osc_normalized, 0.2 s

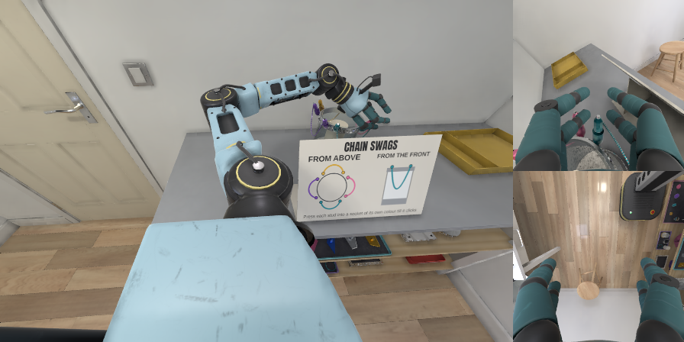R 329 -486 360, 0 0 -100, 0 100 0, 112, tips 19 -66 131, 19 66 131, -19 66 131, -19 -66 131. L 477 541 245, 86 -26 -43, -42 -84 -33, 23, tips 19 20 131, 19 -19 131, -19 -20 131, -19 20 131. Base. Head 86 46. Camera 57 81 516, 5 69 -72, 100 -7 0

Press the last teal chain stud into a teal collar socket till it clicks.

[0.000, 0.000, 0.000, 0.000, 0.000, 0.000, -1.00, 0.000, 0.000, 0.000, 0.000, 0.000, 0.000, 0.000, 0.000, 0.000, 0.000, 0.000, 0.000, -0.002, 0.002, 0.000, 0.000, 0.000, 0.000, 0.60, 0.000, 0.000, 0.000, 0.000, 0.000, 0.000, 0.000, 0.000, 0.000, 0.000, 0.000, 0.000, 0.000, 0.000, 0.000, 0.000, 0.000]
